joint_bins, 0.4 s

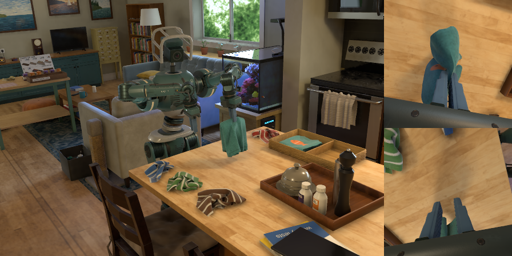R joints 115 43 -105 97 110 -85 -24, 475 -182 205, 3 10 -99, -97 24 -1, 22. L joints 112 -1 -104 51 108 -96 -39, 555 8 231, 6 12 -99, 100 0 6, 4. Torso joints 458. Base. Camera 1938 -1211 843, -77 54 -33, 58 81 -5

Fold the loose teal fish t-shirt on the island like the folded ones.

128 128 128 128 128 128 128 50 129 125 131 115 129 120 119 0 128 128 128 128
